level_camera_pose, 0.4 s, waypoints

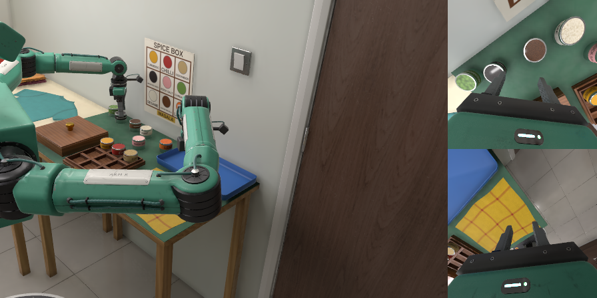R -41 636 1062, 0 100 -1, 35 -1 -94, 44. L -398 728 1693, 7 100 0, 13 -1 -99, 72. Camera 814, 4 46 89, 100 -10 0
R490659516500600499535499406044 L400682673507600500513499401072

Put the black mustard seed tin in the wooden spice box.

L395685690508600501513500401072
